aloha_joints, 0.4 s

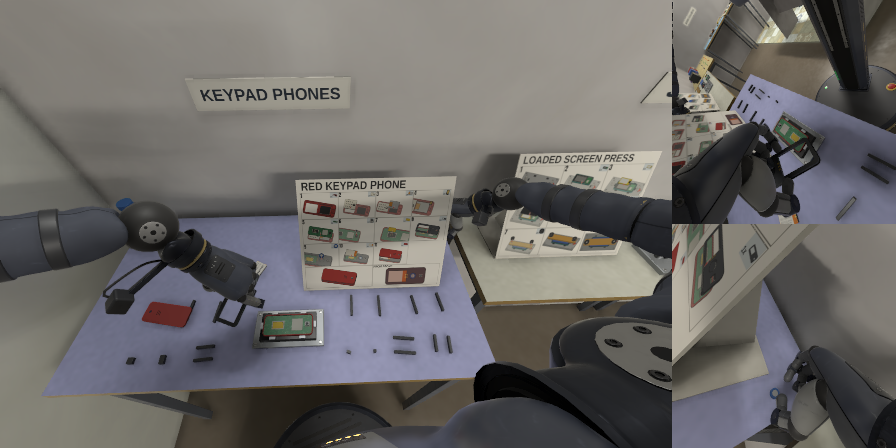R joints 53 81 -80 87 117 -33 -41, 485 -458 24, -4 8 -100, 89 46 0, 9, tips 18 30 107, 18 65 108, 6 43 74, -10 40 66, -21 39 60. L joints 101 39 -117 113 114 -49 -70, 409 85 116, 21 5 -98, 58 79 17, 25, tips 16 -19 107, 16 -74 107, 6 -44 67, -10 -42 60, -22 -40 54. Torso joints 698. Base. Head -19 49. Camera 124 -25 608, 62 -21 -75, -32 -95 0
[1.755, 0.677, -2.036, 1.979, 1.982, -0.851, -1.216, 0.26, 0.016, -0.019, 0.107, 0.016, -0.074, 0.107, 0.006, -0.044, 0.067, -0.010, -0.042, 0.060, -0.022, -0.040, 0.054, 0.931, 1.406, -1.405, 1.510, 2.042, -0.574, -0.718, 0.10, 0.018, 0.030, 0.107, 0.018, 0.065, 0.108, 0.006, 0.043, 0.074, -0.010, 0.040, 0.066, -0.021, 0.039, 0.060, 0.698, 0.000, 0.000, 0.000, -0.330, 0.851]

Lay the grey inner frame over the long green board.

[1.666, 0.424, -1.989, 1.787, 2.110, -1.141, -1.583, 0.10, 0.016, -0.023, 0.106, 0.016, -0.071, 0.106, 0.006, -0.044, 0.068, -0.010, -0.041, 0.060, -0.021, -0.041, 0.054, 0.934, 1.409, -1.403, 1.514, 2.040, -0.578, -0.714, 0.10, 0.018, 0.030, 0.107, 0.018, 0.065, 0.108, 0.006, 0.043, 0.074, -0.010, 0.040, 0.066, -0.021, 0.039, 0.060, 0.696, 0.000, 0.000, 0.000, -0.328, 0.850]
